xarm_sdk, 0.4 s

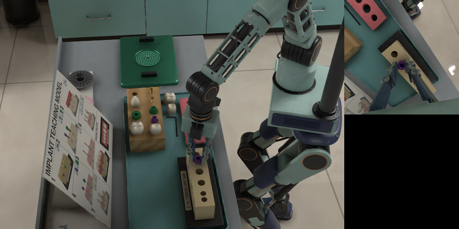R 295 415 115, 0 0 -100, -99 10 0, 24. Camera 155 1427 1318, 15 -69 -71, -98 -21 0
arm.set_servo_cartesian([295.3, 415.5, 114.8, -179.8, 0.1, -95.9])
arm.set_gripper_position(147)

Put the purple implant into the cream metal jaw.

arm.set_servo_cartesian([294.4, 415.9, 116.2, -179.7, 0.1, -71.2])
arm.set_gripper_position(210)
